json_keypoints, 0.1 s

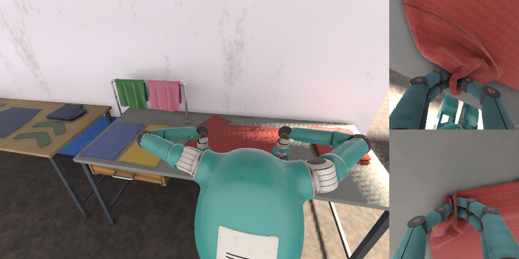R 421 -171 820, 1 0 -100, 0 100 0, 4, tips 0 -10 143, 12 11 145, -12 11 145. L 326 252 830, -7 -1 -100, 46 -89 -2, 2, tips 0 10 143, 12 -9 145, -12 -9 145. Base. Camera -534 40 1683, 80 23 -55, 24 -97 -6
{"right": {"points": [420.7, -171.3, 940.3, 421.5, -182.7, 820.3, 421.5, -159.2, 820.3], "thumb": [0.0, -9.6, 142.9], "index": [11.5, 11.2, 145.1], "middle": [-11.5, 10.8, 145.3]}, "left": {"points": [334.6, 253.2, 950.1, 331.4, 242.3, 830.1, 321.4, 261.9, 830.6], "thumb": [0.0, 10.0, 143.4], "index": [11.5, -9.2, 144.7], "middle": [-11.5, -9.2, 144.8]}, "base": [0.0, 0.0, 0.000]}

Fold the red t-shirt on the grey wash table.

{"right": {"points": [422.9, -171.1, 947.9, 423.6, -180.8, 827.9, 423.6, -160.8, 827.9], "thumb": [0.0, -2.5, 139.8], "index": [11.5, 4.8, 142.8], "middle": [-11.5, 4.7, 142.9]}, "left": {"points": [342.4, 255.4, 967.3, 335.5, 243.2, 847.7, 326.7, 261.2, 848.0], "thumb": [0.0, 3.1, 140.5], "index": [11.5, -3.7, 142.5], "middle": [-11.5, -3.8, 142.7]}, "base": [0.0, 0.1, 0.000]}
